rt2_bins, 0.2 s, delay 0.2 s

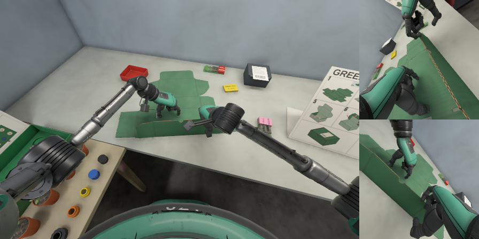R 424 -89 75, 2 -4 -100, 97 22 1, 29, tips 16 16 109, 16 76 108, 6 44 75, -10 40 67, -21 39 60. L 523 62 17, 1 0 -100, -20 98 0, 48, tips 14 -4 125, 15 -90 126, 6 -44 74, -10 -40 66, -22 -39 59. Base. Head 1 51. Camera 101 1 569, 58 2 -81, 2 -100 0

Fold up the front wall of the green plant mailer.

0 128 132 125 129 128 128 229 129 131 128 129 128 128 128 128 128 128 128 128 128 128 128 128 128 128 128 128 128 113 128 128 128 127 127 128 128 128 128 128 128 128 128 128 128 128 128 128 128 128
